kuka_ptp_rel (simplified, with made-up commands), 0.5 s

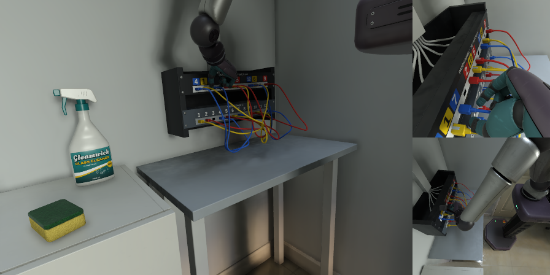R joints -33 52 -3 96 108 -58 20, 598 109 1049, 70 -9 -71, -12 -99 0, 9, tips 15 30 124, 15 63 125, 6 44 74, -10 40 66, -21 39 59. Torso joints 849. Base. Camera -40 586 1031, 82 -53 -20, -56 -83 -8

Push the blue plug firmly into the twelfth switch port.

PTP_REL {A1 -3.49, A2 -11.51, A3 0.75, A4 15.29, A5 -0.15, A6 0.54, A7 2.59}
GRIP(20.8)
SET_thumb({thumb_x 0.6, thumb_y -7.8, thumb_z -0.1})
SET_index({index_x 0.2, index_y 9.3, index_z 0.0})
